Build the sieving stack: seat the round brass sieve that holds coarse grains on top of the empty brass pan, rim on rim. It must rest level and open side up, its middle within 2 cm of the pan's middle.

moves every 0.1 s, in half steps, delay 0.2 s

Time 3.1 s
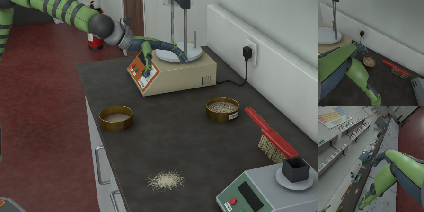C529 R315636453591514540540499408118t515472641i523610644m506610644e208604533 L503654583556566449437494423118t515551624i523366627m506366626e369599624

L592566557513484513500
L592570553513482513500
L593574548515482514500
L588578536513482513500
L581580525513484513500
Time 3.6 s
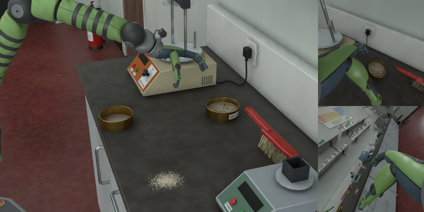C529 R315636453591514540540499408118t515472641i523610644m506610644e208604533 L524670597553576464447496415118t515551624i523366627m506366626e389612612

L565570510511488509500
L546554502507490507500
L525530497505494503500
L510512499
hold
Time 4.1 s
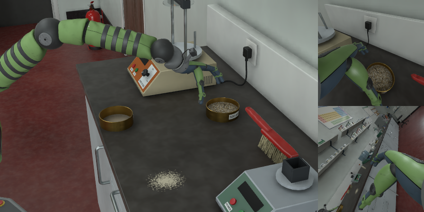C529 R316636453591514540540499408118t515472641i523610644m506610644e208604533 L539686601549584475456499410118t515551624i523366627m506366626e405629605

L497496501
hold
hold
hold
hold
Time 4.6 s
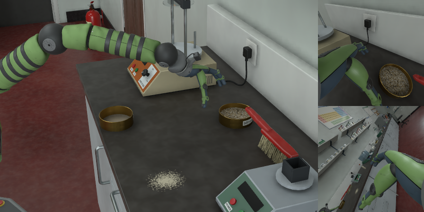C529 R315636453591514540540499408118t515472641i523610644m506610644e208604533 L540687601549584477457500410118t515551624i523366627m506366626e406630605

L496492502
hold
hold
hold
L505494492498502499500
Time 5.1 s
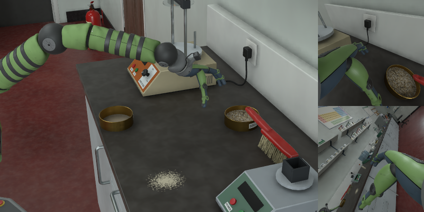C529 R315636453591514540540499408118t515472641i523610644m506610644e208604533 L540687601549584477457500410118t515551624i523366627m506366626e406630605

L516490482498506496500
L533486466495514492500
L545486455493520489500
L552496447491524485500e531546510
L554508447491524485500e536554513
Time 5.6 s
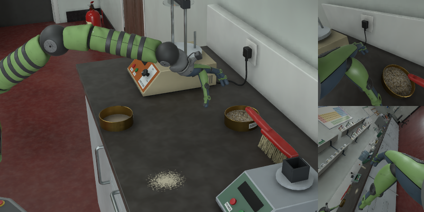C529 R315636453591514540540499408118t515472641i523610644m506610644e208604533 L544685596550582473453500412118t515551624i523366627m506366626e409634605

L550526453492520486500e538562512
L545538462t500499503i500503503m500503503e538572500
L535542470496506495500t500493507i500508507m500508507e534572491
L528538477t500489511i500512510m500512510
L518526486t500490508i500512509m500512509
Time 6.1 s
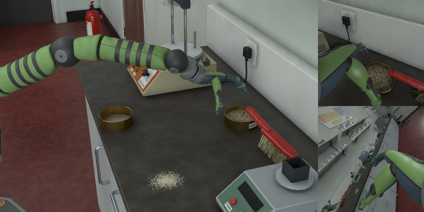C529 R316636454591514540540499408118t515472641i523610644m506610644e208604533 L556690585552576461440500420118t515549626i523367628m506367628e417648606

L512518491t500492505i500513508m500512508
L505508496t500492504i500513507m500512507
L501502498t500493504i500512505m500512505
Li500511502m500512502
Lt500495502i500510501m500511501
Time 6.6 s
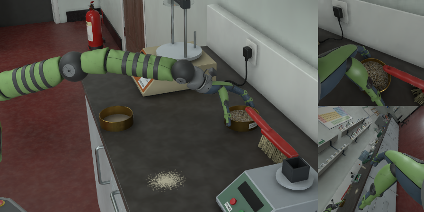C529 R316636453591514540540499408118t515472641i523610644m506610644e208604533 L560695582552576460440499420118t515532639i523388642m506387642e420656604

Lt500491503i500512500m500512500
Lt500488502i500500501m500505500
Lt500492503i500507500m500505500
Lt500481506i499518501m500511500
Lt500468507i498530498m500517499
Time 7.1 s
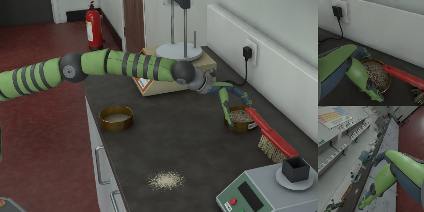C529 R315636453591514540540499408118t515472641i523610644m506610644e208604533 L560695582552576460440500420109t515522642i523397644m506398643e420656604

Lt501459507i498530498m500517498
L494492501
L487486502t501460507
L475484503i498530498m500517498
L458482502501500498500
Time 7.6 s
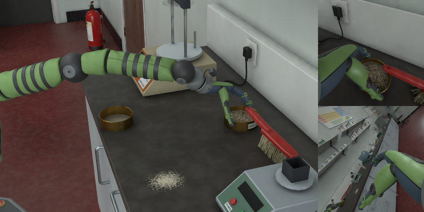C529 R316636453591514540540499408118t515472641i523610644m506610644e208604533 L559695582552576460440499420108t515523642i523400644m506400644e419655604

L439486504
L424490505
L409490507500502500500
L398488509500504500500t504461507
L388478510500506500500
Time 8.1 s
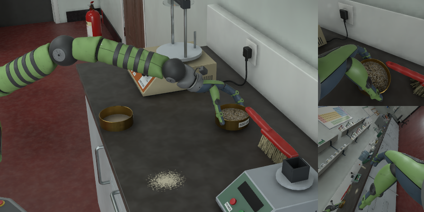C529 R315636453591514540540499408118t515472641i523610644m506610644e208604533 L549693583553575461440500420108t513523642i523400644m506400644e409634605

L380470510499508502500e411400515
L379460509501510503500e407408525
L379456509501512503500e406416538
L382452509502512501500e408426553
L382452509500512500500
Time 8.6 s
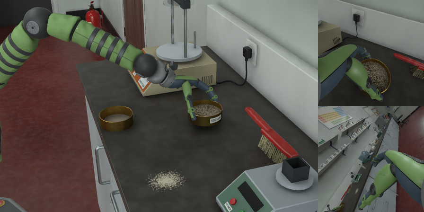C529 R315636453591514540540499409118t515472641i523610644m506610644e208604533 L524688584551575457436500423108t514523642i523401644m506400644e389612610

L382452509500514500500
L380456510500514500500
L379464509502514501500t504461507m499517499
L377472508502514501500
L375482507501514503500
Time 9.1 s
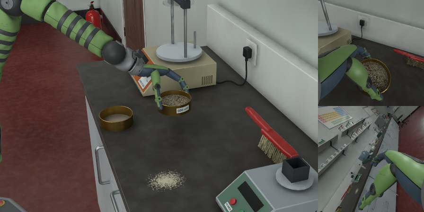C529 R315636454591514540540499409118t515472641i523610644m506610644e208604533 L498678586547575453429500430108t514523642i523401644m506400644e368599626

L375490507499512502500
L374496509499510502500
L377500508500508500500
L390504507
L407510506502504501500
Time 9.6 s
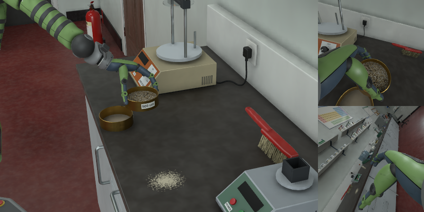C529 R315636453591514540540499409118t515472641i523610644m506610644e208604533 L471676587542575449423500437108t515523642i523400644m505401644e348595643

L434514504
L457514504
L479510503
hold
hold
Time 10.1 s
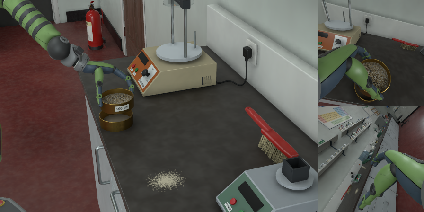C529 R315636453591514540540499408118t515472641i523610644m506610644e208604533 L454679588541575448421500438108t515523642i523400644m505401644e340596650

hold
Lt502462507
hold
hold
L499498502
hold
hold
L498498503
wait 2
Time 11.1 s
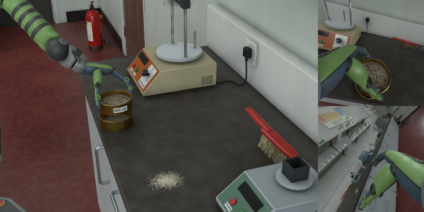C529 R315636453591514540540499408118t515472641i523610644m506610644e208604533 L454680588540576448421500438108t515523642i523401644m505401644e340596650

hold
L497504501
L497512501
L497520501
L497522501
L497520501
L499518502
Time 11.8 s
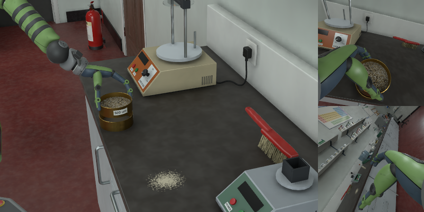C529 R315636453591514540540499408118t515472641i523610644m506610644e208604533 L454683588540576448421500438108t515523642i523401644m505401644e341595649

L498514503
L498510503t502463507
hold
hold
L497500501
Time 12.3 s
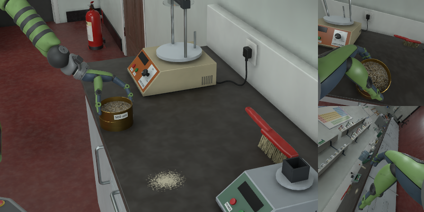C529 R315636453591514540540499408118t515472641i523610644m506610644e208604533 L454686588540576448421500438108t516524642i523401644m505401644e343595648

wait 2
L499502502t500473507i499523500m500513500
Lt500491503i500508501m500504500
Lt500499500i500499500m500499500
L497498501t500499500
L495488504t500501499i500498500m500498500
L491476511t500502499i500498500m500498500
L485454521t499507497i500493500m500493500
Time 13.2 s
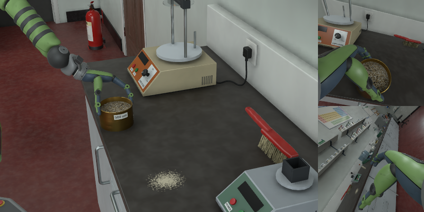C529 R315636453591514540540499408118t515472641i523610644m506610644e208604533 L454686588540576448421500438112t516526641i523398644m506399644e343595648

L478438528t499514492i500483495m500483495
L470420538t500511494m500484494
L464412543t500507496
L463414548t500501500i500497498
L464422546t500499501
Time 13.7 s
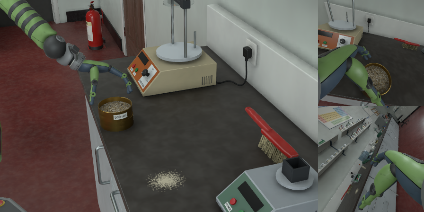C529 R315636453591514540540499408118t515472641i523610644m506610644e208604533 L450675593540576448421500438118t515540634i523382640m506382639e330597656

L471442536t500497502
L479458527
L489478514
hold
hold
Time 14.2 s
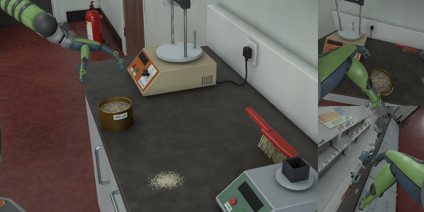C529 R315636454591514540540499408118t515472641i523610644m506610644e208604533 L443661601540575448421500438118t515537636i523380638m506380638e320602666

L499498502
hold
hold
hold
hold
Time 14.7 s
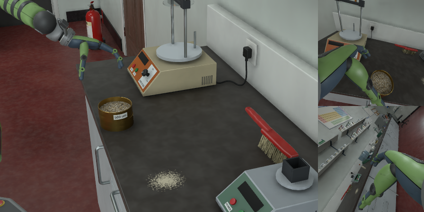C529 R315636454591514540540499408118t515472641i523610644m506610644e208604533 L443660602540576448421500438118t515537636i523380638m506380638e320602666

hold
hold
hold
hold
hold
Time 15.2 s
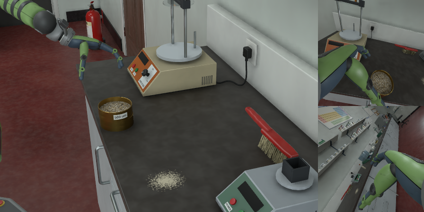C529 R315636453591514540540499408118t515472641i523610644m506610644e208604533 L443660602540576448421500438118t515537636i523380638m506380638e320602666

done
